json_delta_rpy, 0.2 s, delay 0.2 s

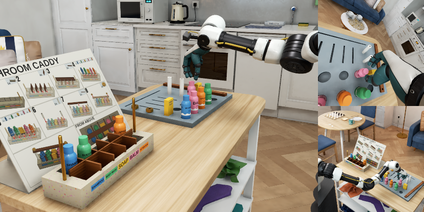R 458 -712 123, 0 0 -100, 58 -82 0, 32, tips 15 23 124, 24 70 125, 7 70 125, -10 40 66, -21 39 60. Base. Camera 436 579 429, 11 -94 -32, -99 -12 -1

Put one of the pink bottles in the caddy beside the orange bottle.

{"arm": {"position": {"x": -0.6, "y": -0.4, "z": -12.1}, "grip": 0.34}}
